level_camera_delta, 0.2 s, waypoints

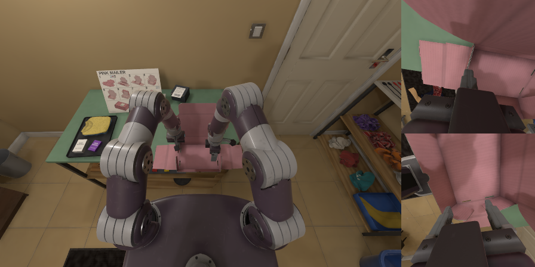R 70 751 394, 0 100 1, 0 -1 100, 78. L -133 780 461, 0 100 7, 100 0 0, 0. Base. Head 0 54. Camera 1612, 0 82 57, 100 0 0

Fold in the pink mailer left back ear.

R526499484499500500500 L500504501500500500500 B500500500
